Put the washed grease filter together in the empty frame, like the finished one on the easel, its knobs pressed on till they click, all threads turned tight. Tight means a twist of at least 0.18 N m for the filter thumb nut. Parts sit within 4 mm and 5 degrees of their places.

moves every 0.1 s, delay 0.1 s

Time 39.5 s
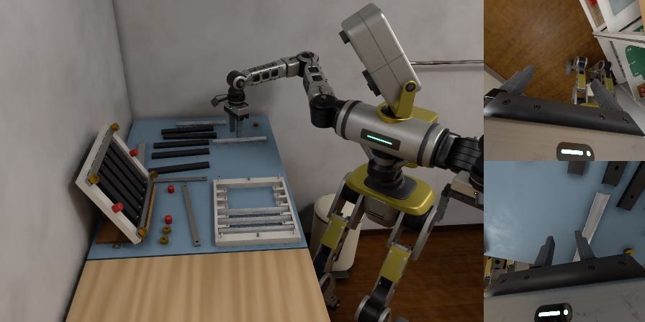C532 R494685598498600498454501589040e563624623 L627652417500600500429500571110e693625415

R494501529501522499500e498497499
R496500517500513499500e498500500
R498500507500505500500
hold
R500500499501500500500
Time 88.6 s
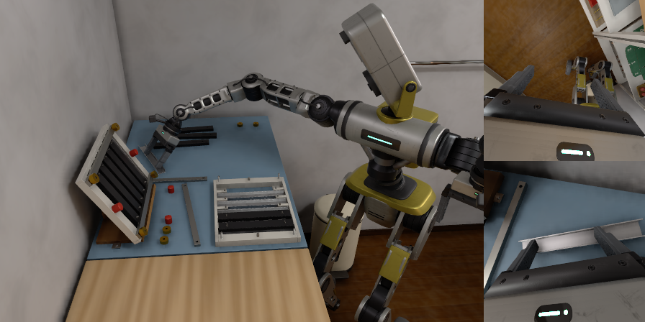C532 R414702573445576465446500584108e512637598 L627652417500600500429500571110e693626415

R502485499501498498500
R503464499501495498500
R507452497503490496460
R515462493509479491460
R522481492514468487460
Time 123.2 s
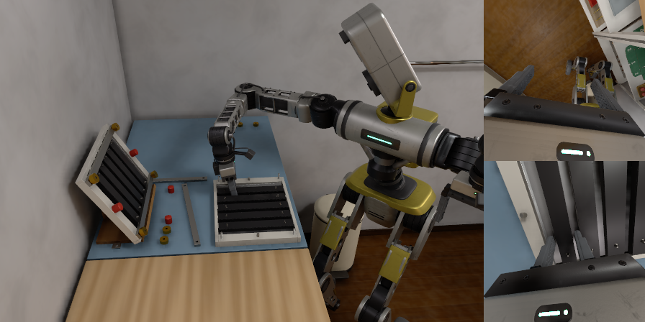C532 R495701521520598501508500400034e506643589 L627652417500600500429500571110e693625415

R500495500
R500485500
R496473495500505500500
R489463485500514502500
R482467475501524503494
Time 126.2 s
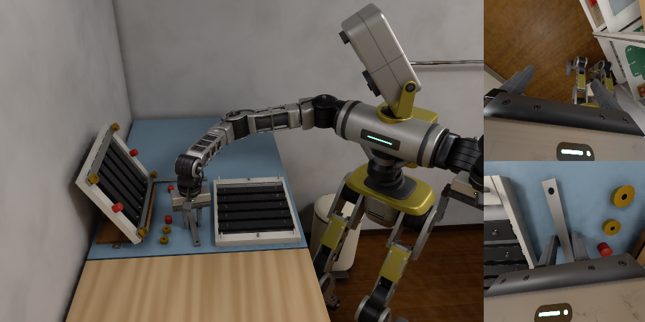C532 R464704481500600500403500475028e496651546 L627652417500600500429500571110e693626415

hold
R500500500
hold
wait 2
R500489500
R502476500
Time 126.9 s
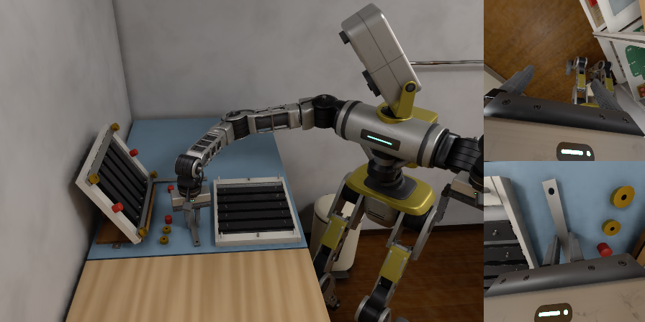C532 R464704481500600500403500475017e496651545 L627652417500600500429500571110e693626415

R510460500500503500500
R522454501500506500500
R540468501500509500500
R551490502500511500500
R541508502501509499500
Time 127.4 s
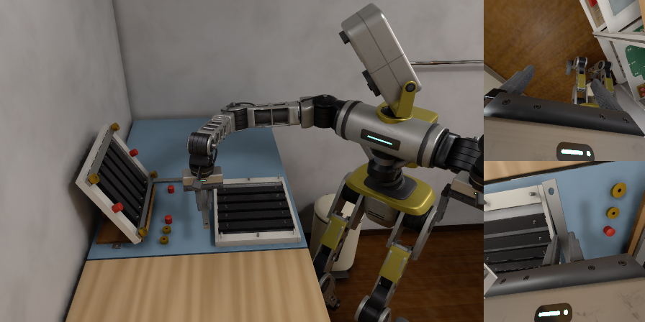C532 R477687481499600500401499485017e495645549 L627652417500600500429500571110e693625415

R523516501501505499500
R509514500
hold
hold
hold
R500501500
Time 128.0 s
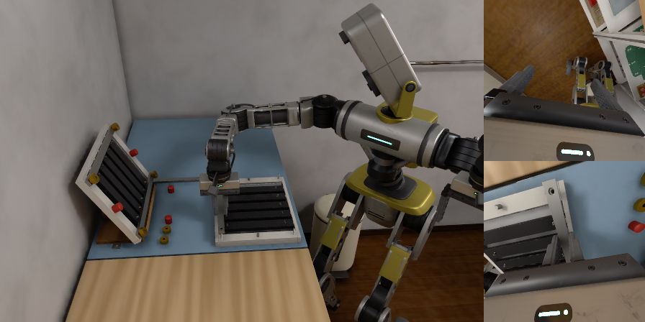C532 R485691481500600500400500492017e495648552 L627652417500600500429500571110e693626415

R500503500
R500505500
R500506500
R500506500
R500505500
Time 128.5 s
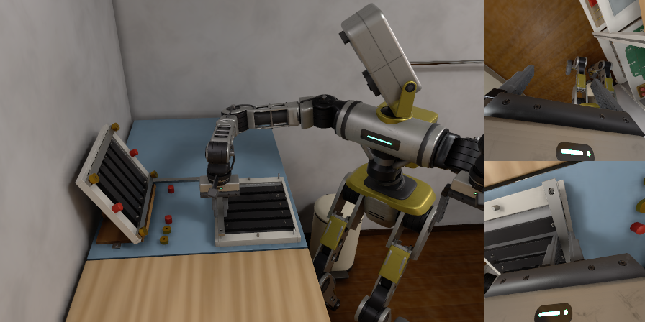C532 R485694481500600500400500492017e495648552 L627652417500600500429500571110e693626415

R500505500
R500505500
R500505500
R500505500
R500505500
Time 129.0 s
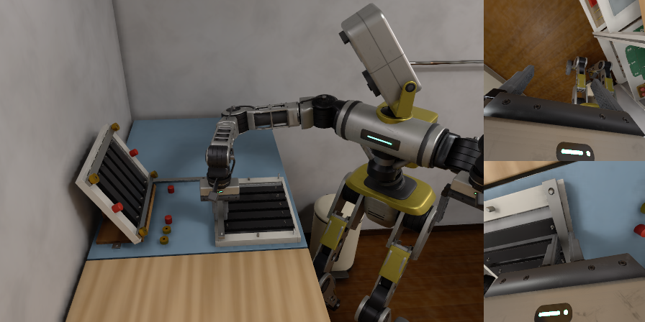C532 R485696481500600500400500492017e495650552 L627652417500600500429500571110e693626415

R500505500
R500504500
hold
hold
R500501500500500500510
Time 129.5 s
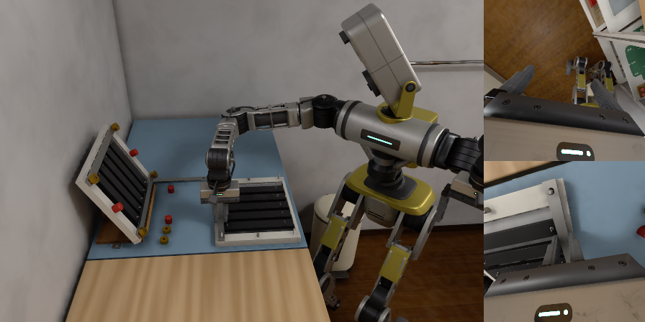C532 R485698481500600500400500492017e496650552 L627652417500600500429500571110e693626415

R500501500499500500505
R500499501
R499491501
R498482503500498500500
R492472512501491500500
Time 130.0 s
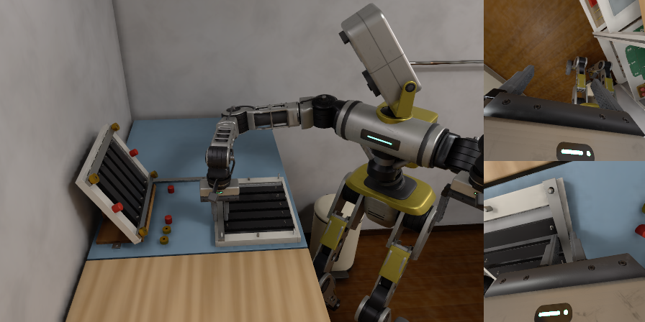C532 R485696481500600499400500492022e496650553 L627652417500600500429500571110e693626415

R485468524501482500506
R478477536500473500500
R473490544500467500500
R470498548500464500500
R469500549500464500500
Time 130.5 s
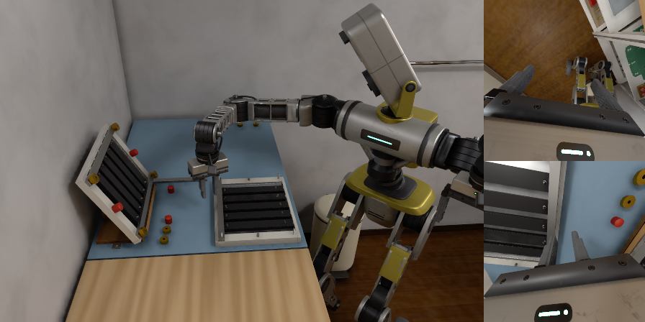C532 R475685498500600500413500450028e496645564 L627652417500600500429500571110e693626415

R470500548500464500500
R470500548501463500500
R470500548501463500500
R470500548500463500500
R472501546500465500500
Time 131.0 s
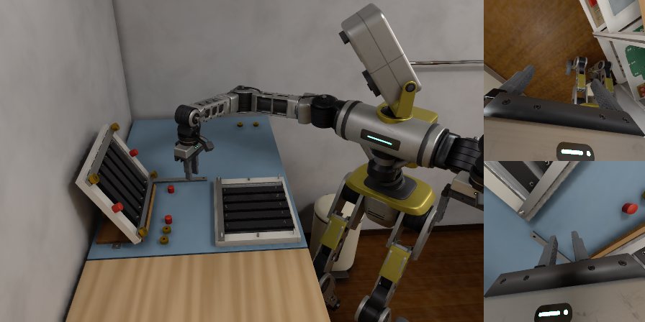C532 R459685524500600500462500407028e501643580 L627652417500600500429500571110e693626415

R474501542501467500500
R480502532501475500500
R487503521500483500500
R493502510
R498501503500497501500
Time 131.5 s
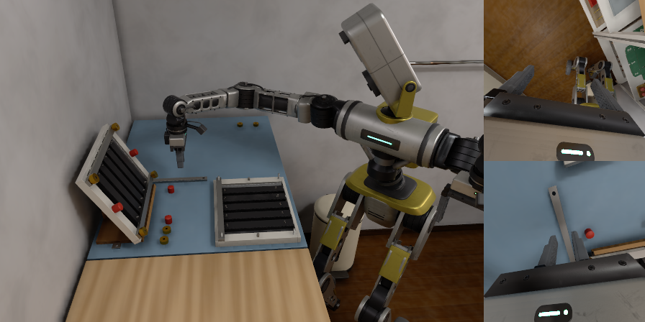C532 R448686542501600500507500400028e504641586 L627652417500600500429500571110e693626415

R500500500
hold
R500501500
R500509500
R500519500
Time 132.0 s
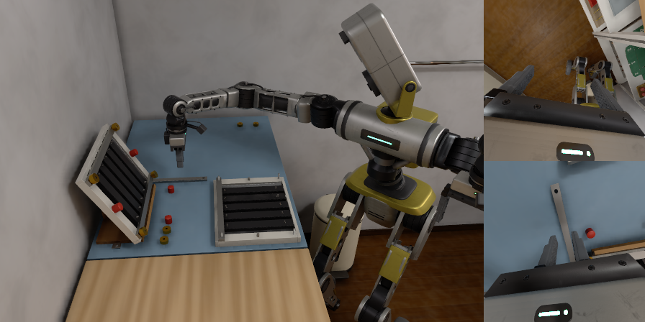C532 R448687542500600500508500400028e504641586 L627652417500600500429500571110e693626415

R500530500
R500535500
R500531500
R500522500
R500511499500500500500
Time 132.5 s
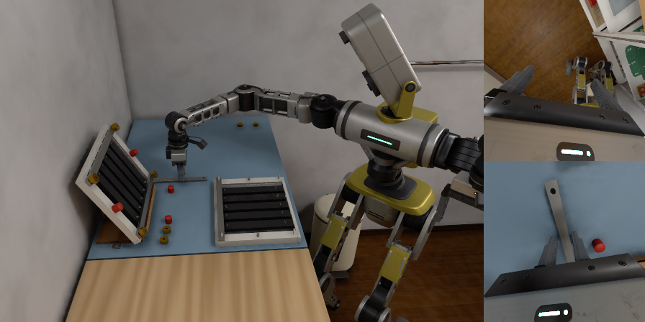C532 R448702542500600500508500400028e505644587 L627652417500600500429500571110e693626415

hold
R500500500
R500500500500500500472
hold
R500500500
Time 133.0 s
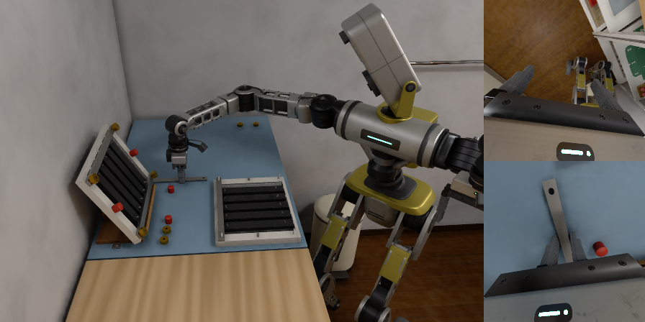C532 R448704542500600500508500400017e504644586 L627652417500600500429500571110e693626415

hold
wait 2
R500489500
R502477500
R510462498500503500500
R522455497500507500500
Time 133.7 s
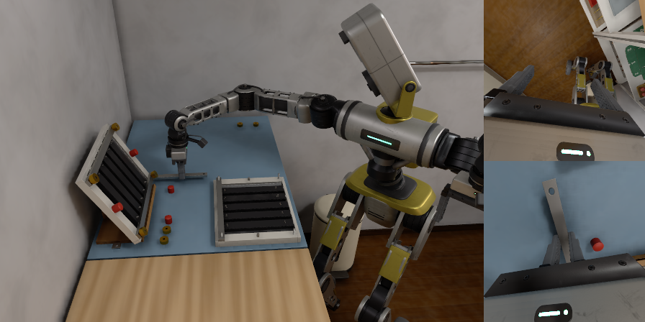C532 R449698542500600500508500400017e505643587 L627652417500600500429500571110e693626415

R541466494500512500500
R556483492500516500500
R564495490500518500500
R566499490500519499500
R566500489500519499500e514495517
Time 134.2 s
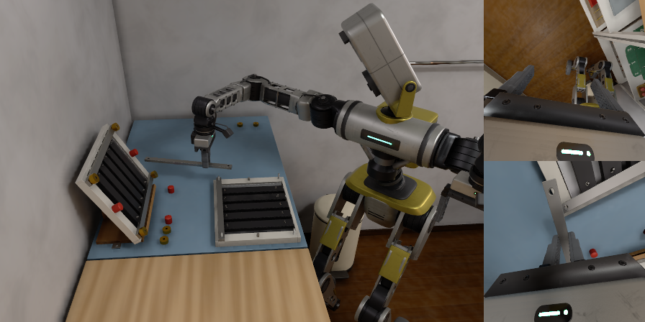C532 R474685538499600500481500402017e512638597 L627652417500600500429500571110e693625415

R566500489500519499500e511498513
R565500486499520499500e506500506
R564500482499521500500
R562500476500524500500
R559500470500526499500
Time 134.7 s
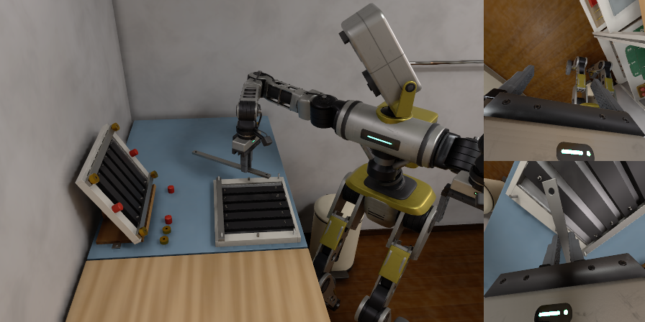C532 R508685530499600500447500415017e516637602 L627652417500600500429500571110e693625415

R553500462500528499500
R546500453499530499500
R535500445499532499500e464514418
R525500439500533500500e474508413
R519502438500532500500
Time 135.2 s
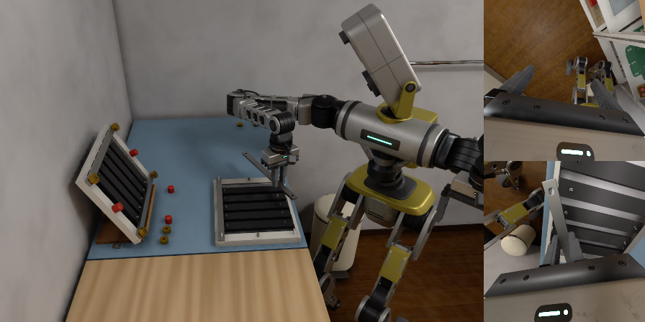C532 R532685507500600500410500456017e499643573 L627652417500600500429500571110e693626415

R516506443499529500500
R511513461499520500500
R505517479500511500500
R501513492
hold
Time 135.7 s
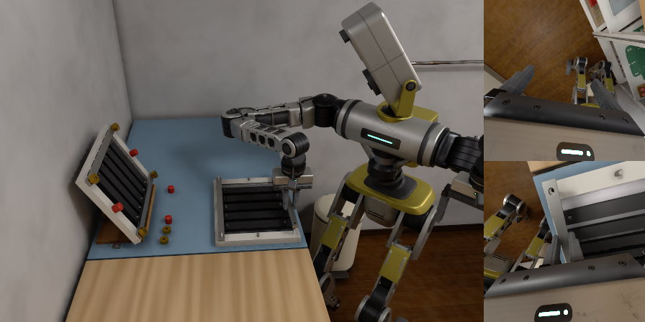C532 R538691486500600500400500492017e496647543 L627652417500600500429500571110e693625415

hold
hold
R500501500
R500503500
R500505500
R500506500
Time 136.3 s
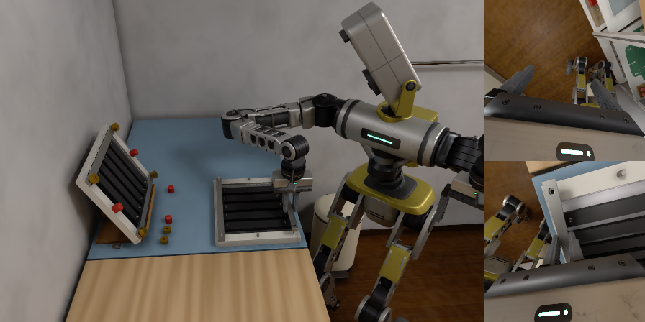C532 R538692485500600500400500492017e496649543 L627652417500600500429500571110e693625415

R500506500
R500505500
R500505500
R500505500
R500505500
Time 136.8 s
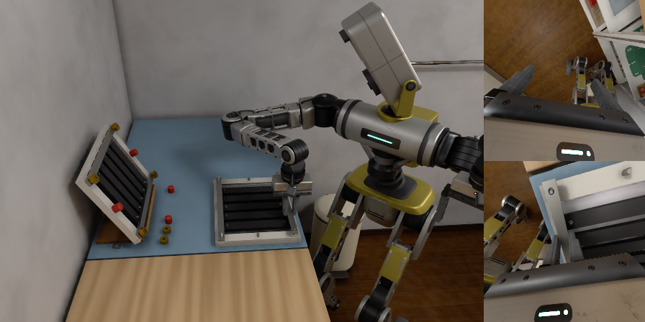C532 R538695485500600500400500492017e496650543 L627652417500600500429500571110e693625415

R500505500
R500505500
R500505501
R500504501
hold
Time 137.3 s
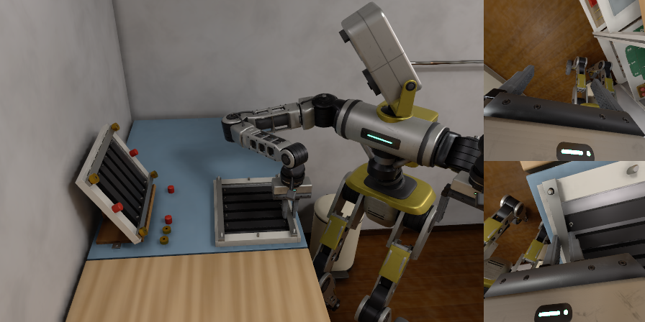C532 R538698485500600500400500492017e496651544 L627652417500600500429500571110e693625415

hold
R500501500500500500510
R500501500500500500505
hold
hold
R500498500
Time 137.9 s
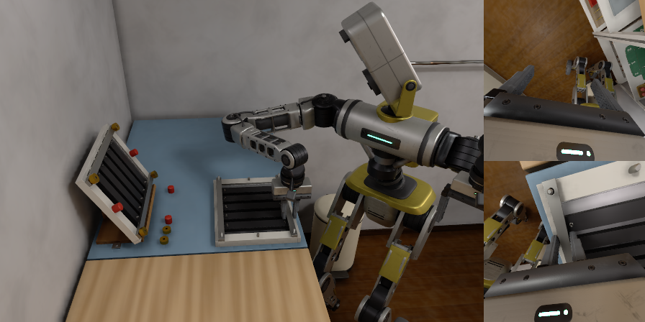C532 R538699485500600500400500492022e496652544 L627652417500600500429500571110e693625415

R499490500
R496480499500499500500
R483471497500495500500
R467468496500491500514
R452479494500487500500
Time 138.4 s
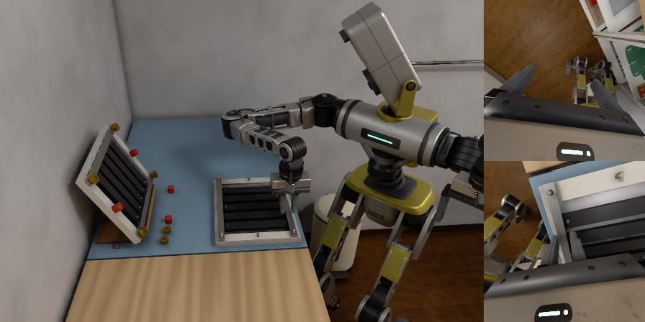C532 R535691485500600500401500489022e496648544 L627652417500600500429500571110e693625415

R442492493500485500500
R438499492500484500500
R438500493500483500500
R437500492500482501500
R437500492500482501500
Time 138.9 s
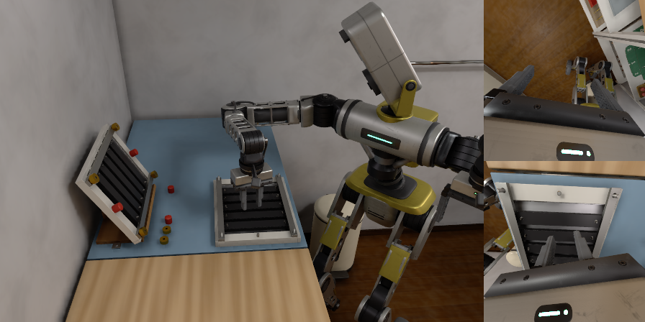C532 R505685481501600500407501463036e495645551 L627652417500600500429500571110e693625416

R438501492500483501500
R438501492500483501500
R437501492500483501500
R439500492500483501500
R446500492499485501500
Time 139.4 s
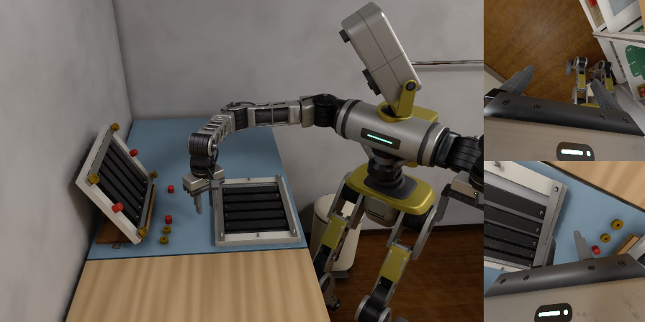C532 R472685478501600500423501436036e495643544 L627652417500600500429500571110e693625416

R454500493499487501500
R461501494500489501500
R468502494500491502500
R477502495500493502500
R488501498
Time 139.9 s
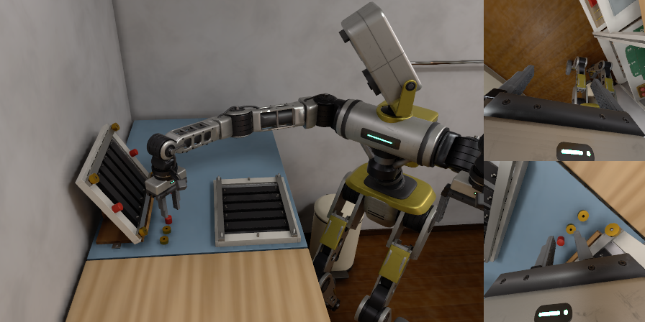C532 R448686475501600500439500420036e499638525 L627652417500600500429500571110e693625416

R496500499
hold
hold
hold
hold
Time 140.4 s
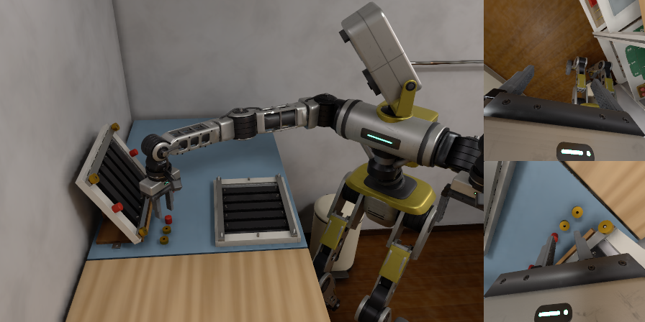C532 R445686475500600500442500419036e501637520 L627652417500600500429500571110e693625415

R500503500502500501500
R499506500503500504500
R499510500505500507500
R498513501507500509500
R498516501508500511500
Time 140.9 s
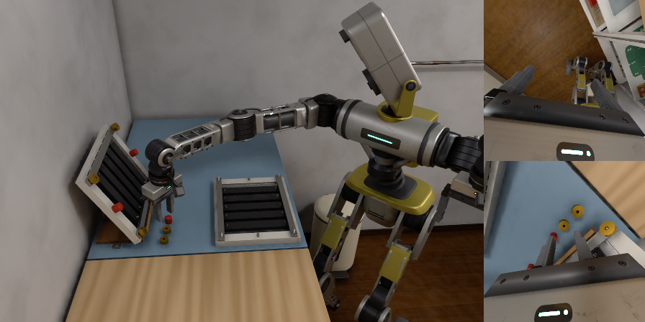C532 R445689475493600506442500419036e500639522 L627652417500600500429500571110e693625415

R499517501508500512500
R499521501506500510500
R499524500504500506500
R499522500503500503500
R500516500
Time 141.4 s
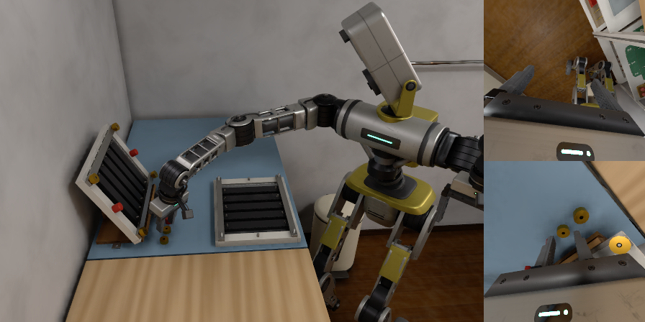C532 R444700475477596517442500419036e500644524 L627652417500600500429500571110e693625415

R500508501
hold
hold
R500500500500500500464
hold
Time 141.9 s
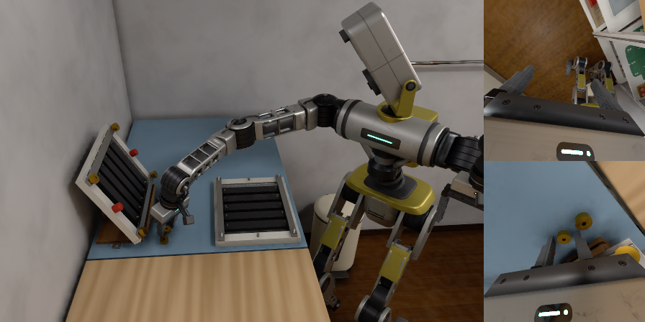C532 R444703475476596517442500419035e500646523 L627652417500600500429500571110e693625415

hold
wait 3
R500491500
R501480500500499500500
R507465499500495500500
R515458498500490500500
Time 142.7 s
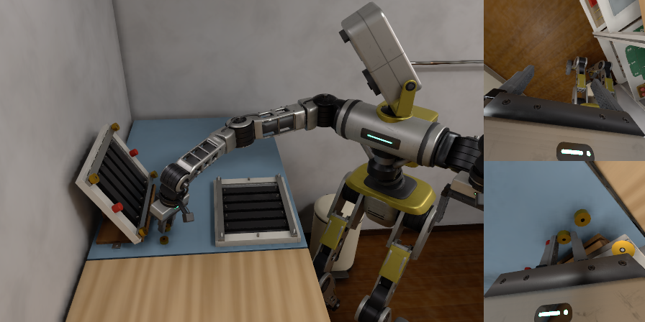C532 R444699475476595517442500418024e500644524 L627652417500600500429500571110e693625415

R528466496500483500500
R540481496500476499500
R548492495500470499500
R554496494500466499500
R560500493500464499500
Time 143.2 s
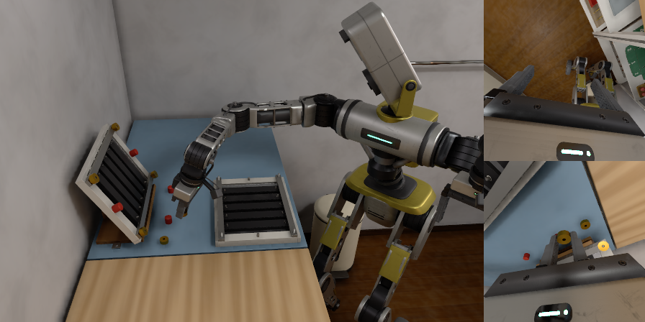C532 R460685473471595507475500403024e496639538 L627652417500600500429500571110e693625415

R562501493500463499500
R562501493500462499500
R562500493501462499500
R562500493501462499500
R563500492500462499500e500498496
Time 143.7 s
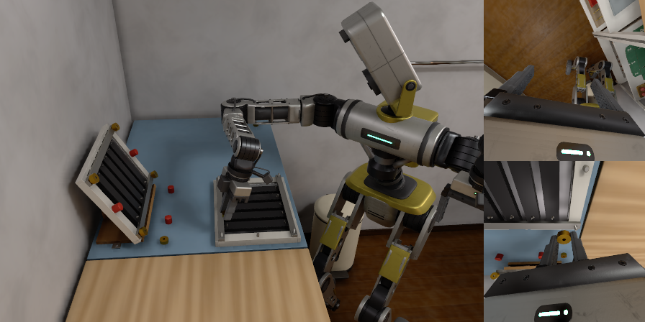C532 R492684470473595488541500409024e495640547 L627652417500600500429500571110e693625415

R563500493500463499500e500498492
R563500493500463500500e501500486
R562502494500463499500e502501482
R559505495500465499500
R546511496500473499500
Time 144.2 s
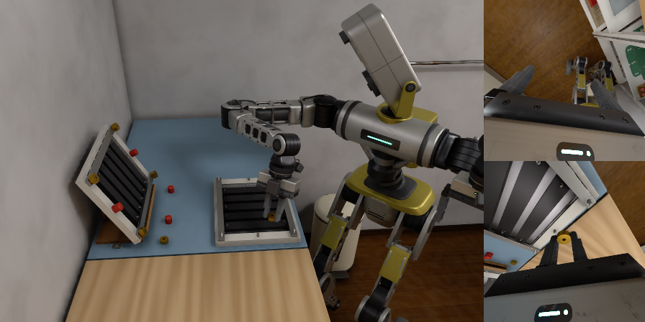C532 R526684466487596474590501456024e495640542 L627652417500600500429500571110e693626415

R527516497500484500500
R511515499500493500500
hold
R500502500
hold
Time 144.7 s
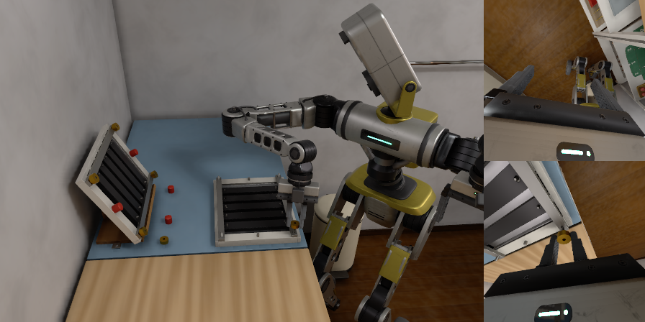C532 R539690465495596471598500482024e496643536 L627652417500600500429500571110e693626415

hold
R500501500
R500502500
R500504500
R499505500
R499505500
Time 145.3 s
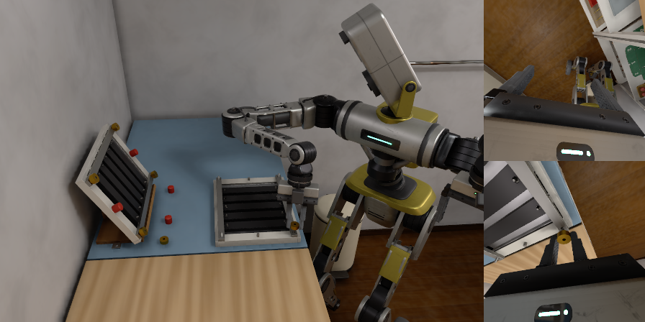C532 R539691465495596471598500482024e496643536 L627652417500600500429500571110e693626415

R500505500
R500505500
R500505500
R500505500
R500504500
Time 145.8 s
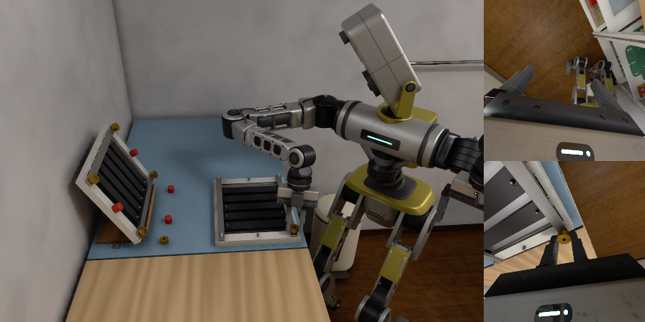C532 R539694465494596471598500482024e496645537 L627652417500600500429500571110e693626415

R500504500
R500500500
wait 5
R500500500500500500510
hold
hold
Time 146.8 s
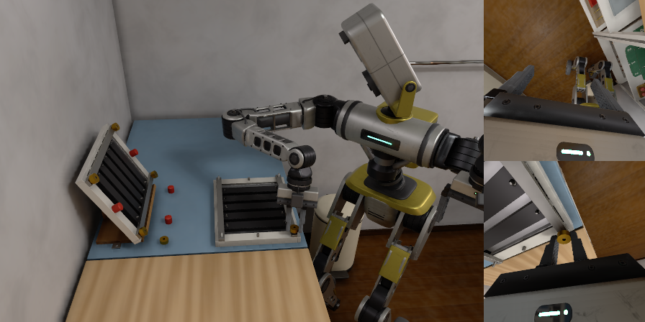C532 R539694465494596471598500482034e496645537 L627652417500600500429500571110e693626415

R500500500504500499500
R500501501509500498500
R501501501512500497500
R501501502513500497500
R500501502514500498500
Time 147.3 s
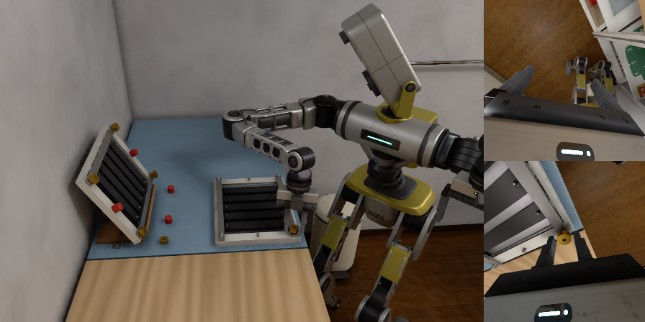C532 R539695466497598482598500482034e497644533 L627652417500600500429500571110e693626415

R500501502514500498500
R500501502509500498500
R500500501
R500500500501500500500
hold
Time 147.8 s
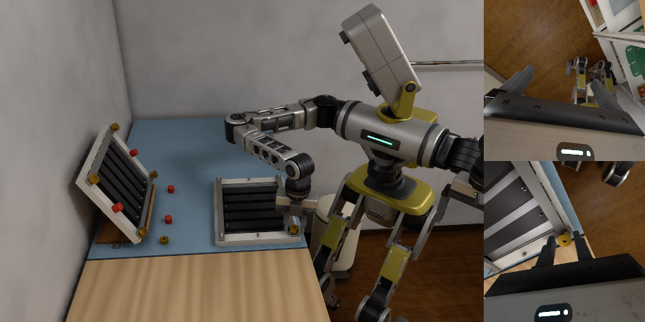C532 R539695466501600500598499482034e499643527 L627652417500600500429500571110e693626415

R501500500500499500500
R500500501500488500500
R500500500500472500500
R500501500500461500500
R500500500500458500500
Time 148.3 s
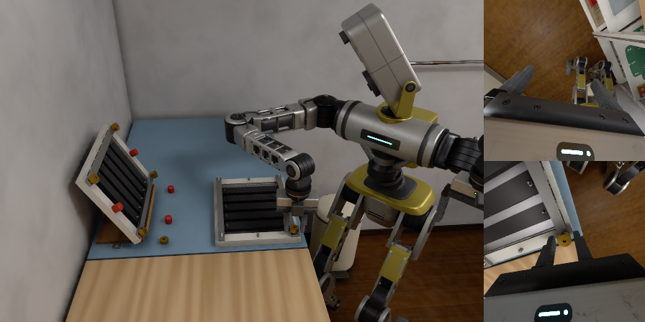C532 R539695466501600500600499501034e499643526 L627652417500600500429500571110e693626415

R500500500500470500500
R500500500500487500500
hold
hold
R500500500500524500484
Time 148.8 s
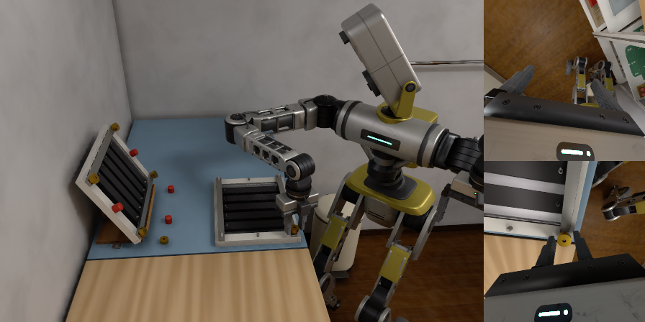C532 R539695466500600500590499543034e499643526 L627652417500600500429500571110e693626415

R500500500500547500500
R500500500500556500500
R500500500500556500500e500498500
R500500500500557500500
R500500500500557500492
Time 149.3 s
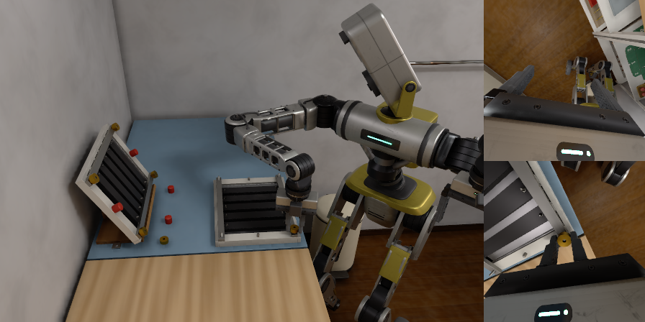C532 R539695466501600500595499470024e499644526 L627652417500600500429500571110e693626415

R500500500500557500500
R500500500500557500500
R500500500500557500500
R500500500500557500500
R500500500500557500500
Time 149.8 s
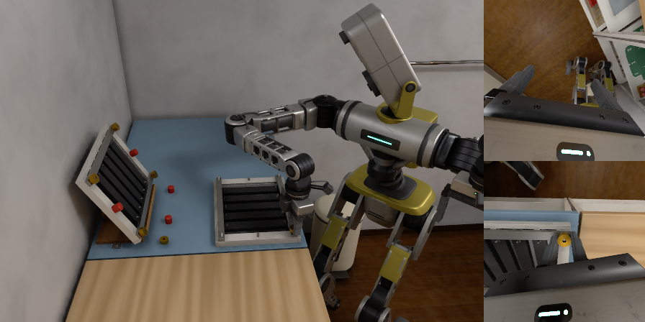C532 R539695466501600500522500402024e499644526 L627652417500600500429500571110e693626415

R500500500500557500500
R500500500500557500500e500498500
R500500500501557500500
R500500500501557500500
R500500500500557500500
